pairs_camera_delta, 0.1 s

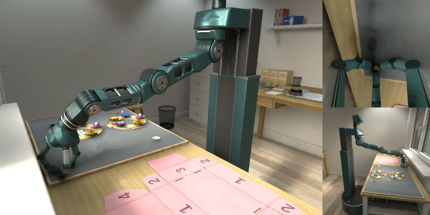R -319 205 733, -12 98 14, 99 11 11, 23, tips 0 -21 136, 17 10 136, -17 10 136. Base. Camera 416, 0 -96 -28

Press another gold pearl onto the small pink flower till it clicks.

position x=+0 y=+0 z=+0 thumb thumb_x=+0 thumb_y=-1 thumb_z=+0 index index_x=-1 index_y=+0 index_z=+0 middle middle_x=+1 middle_y=+0 middle_z=+0
